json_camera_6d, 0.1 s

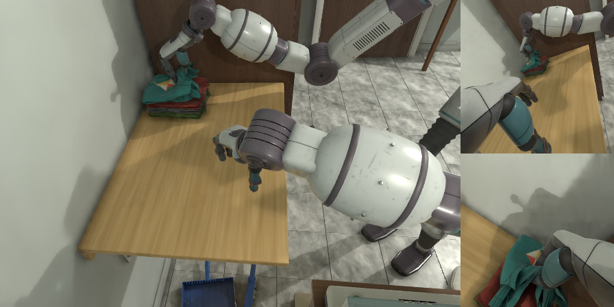R -188 -275 1099, 6 69 72, -99 -3 11, 2, tips 20 43 154, 25 65 155, 6 66 154. L 24 36 748, 2 64 77, 54 64 -55, 97, tips 21 1 153, 30 -116 155, 6 -116 155. Base. Camera 1491, -7 -69 -72
{"right": {"position": [-0.188, -0.275, 1.099], "rotation": [-0.098, 0.723, -0.684, -0.993, -0.028, 0.113], "gripper": 0.002, "thumb": [0.020, 0.043, 0.154], "index": [0.025, 0.065, 0.155], "middle": [0.006, 0.066, 0.154]}, "left": {"position": [0.024, 0.036, 0.748], "rotation": [0.843, -0.424, 0.330, 0.537, 0.642, -0.547], "gripper": 0.097, "thumb": [0.021, 0.001, 0.153], "index": [0.030, -0.116, 0.155], "middle": [0.006, -0.116, 0.155]}, "base": [0.000, 0.000, 0.000]}

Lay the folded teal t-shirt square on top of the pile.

{"right": {"position": [-0.182, -0.272, 1.102], "rotation": [-0.098, 0.728, -0.679, -0.992, -0.019, 0.123], "gripper": 0.000, "thumb": [0.025, 0.076, 0.142], "index": [0.029, 0.045, 0.147], "middle": [0.006, 0.058, 0.150]}, "left": {"position": [0.024, 0.036, 0.748], "rotation": [0.843, -0.424, 0.331, 0.537, 0.642, -0.547], "gripper": 0.097, "thumb": [0.021, 0.001, 0.153], "index": [0.030, -0.117, 0.154], "middle": [0.006, -0.117, 0.155]}, "base": [0.000, 0.000, 0.000]}
